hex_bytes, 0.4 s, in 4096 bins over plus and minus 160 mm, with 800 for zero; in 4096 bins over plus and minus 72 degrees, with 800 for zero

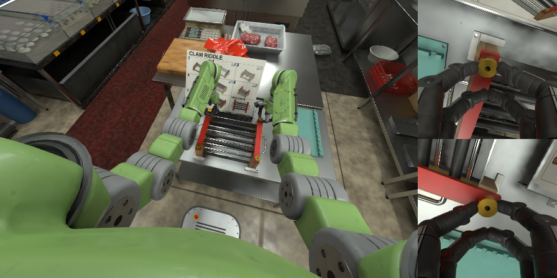R 302 668 510, 0 100 0, -15 0 99, 18, tips 18 -16 146, 18 17 146, -18 5 142, -18 -5 142. L 4 666 558, 0 100 -1, 100 0 2, 18, tips 19 17 146, 18 -17 146, -18 -4 141, -18 6 142. Base. Head 13 60. Camera 789, 0 87 50, 100 0 0

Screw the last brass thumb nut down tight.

8027C98008017FF98FFAA80080080080080080080080080080080080080A7CD80180480C972FAD800800800800800800800800800800800800800800800800800
